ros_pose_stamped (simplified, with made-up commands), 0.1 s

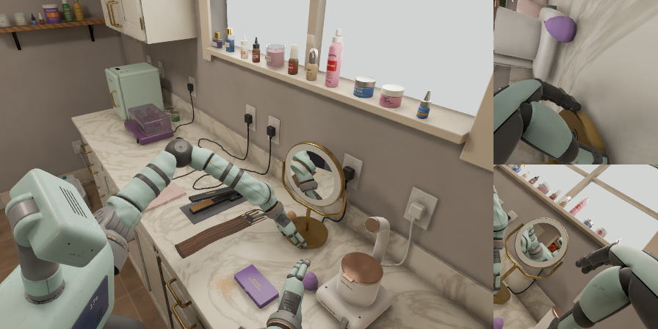R 569 129 210, 21 74 -64, 18 62 77, 81, tips 13 -10 103, 18 89 104, 4 90 105. L 557 471 18, 29 31 -90, -73 68 0, 66, tips 15 -2 105, 18 -74 107, 5 -87 105. Camera 538 -352 809, -14 84 -52, 99 16 -1
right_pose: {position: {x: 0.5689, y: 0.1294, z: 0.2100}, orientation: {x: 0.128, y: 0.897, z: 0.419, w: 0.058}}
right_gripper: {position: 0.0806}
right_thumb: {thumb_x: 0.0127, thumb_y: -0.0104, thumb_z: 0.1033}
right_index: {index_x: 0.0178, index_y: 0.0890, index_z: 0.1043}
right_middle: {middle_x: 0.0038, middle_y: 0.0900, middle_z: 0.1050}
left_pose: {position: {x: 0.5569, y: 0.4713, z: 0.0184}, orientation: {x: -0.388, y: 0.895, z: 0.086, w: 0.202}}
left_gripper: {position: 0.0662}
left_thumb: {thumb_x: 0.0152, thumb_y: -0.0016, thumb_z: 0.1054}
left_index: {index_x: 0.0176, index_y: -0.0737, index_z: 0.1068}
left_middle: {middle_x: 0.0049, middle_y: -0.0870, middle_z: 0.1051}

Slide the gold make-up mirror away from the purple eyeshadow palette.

right_pose: {position: {x: 0.5693, y: 0.1305, z: 0.2095}, orientation: {x: 0.128, y: 0.897, z: 0.419, w: 0.058}}
right_thumb: {thumb_x: 0.0126, thumb_y: -0.0103, thumb_z: 0.1033}
right_middle: {middle_x: 0.0032, middle_y: 0.0903, middle_z: 0.1050}
left_pose: {position: {x: 0.5563, y: 0.4720, z: 0.0173}, orientation: {x: -0.387, y: 0.896, z: 0.085, w: 0.201}}
left_gripper: {position: 0.0510}
left_thumb: {thumb_x: 0.0101, thumb_y: -0.0075, thumb_z: 0.1056}
left_middle: {middle_x: 0.0049, middle_y: -0.0769, middle_z: 0.1054}
